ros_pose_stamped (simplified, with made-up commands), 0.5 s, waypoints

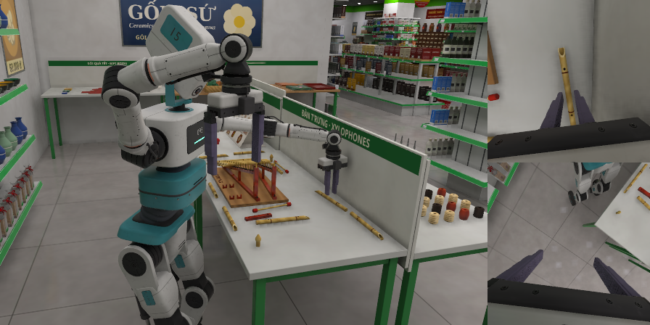R 420 -429 448, 0 0 -100, 50 87 0, 128. L 599 466 48, 3 2 -100, 77 64 3, 28. Base. Camera 688 -1266 739, -27 91 -31, 96 29 2
right_pose: {position: {x: 0.4201, y: -0.4294, z: 0.4477}, orientation: {x: 0.258, y: 0.966, z: 0.002, w: 0.000}}
right_gripper: {position: 0.1280}
left_pose: {position: {x: 0.5988, y: 0.4661, z: 0.0485}, orientation: {x: 0.427, y: 0.904, z: 0.015, w: 0.008}}
left_gripper: {position: 0.0278}
base: {forward: 0.0000, left: 0.0000, turn_left: 0.000}

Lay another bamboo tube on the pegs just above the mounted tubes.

left_pose: {position: {x: 0.5994, y: 0.4646, z: 0.0142}, orientation: {x: 0.427, y: 0.904, z: 0.019, w: 0.010}}
